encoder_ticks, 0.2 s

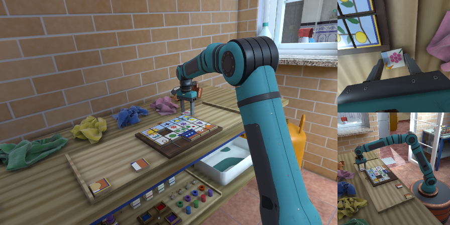R joints 19 22 84 0 73 59, 825 -270 34, 0 0 -100, 98 20 0, 58. Camera -20 380 457, 79 -49 -37, -55 -83 -9
2270,2301,3004,2049,2882,2719,58

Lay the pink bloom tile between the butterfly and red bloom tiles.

2270,2302,3004,2049,2883,2719,46
